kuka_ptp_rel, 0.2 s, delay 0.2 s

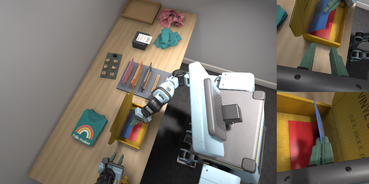R joints 91 13 -65 104 -138 63 -26, 547 112 89, 46 65 -61, 78 2 62, 1. L joints 102 62 -46 90 -63 92 -52, 530 313 206, 6 -67 -74, -100 -10 1, 30. Torso joints 338. Base. Camera 376 282 1126, 20 -35 -92, -92 -38 -5

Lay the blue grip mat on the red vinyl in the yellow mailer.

R: GRIP(42.8)
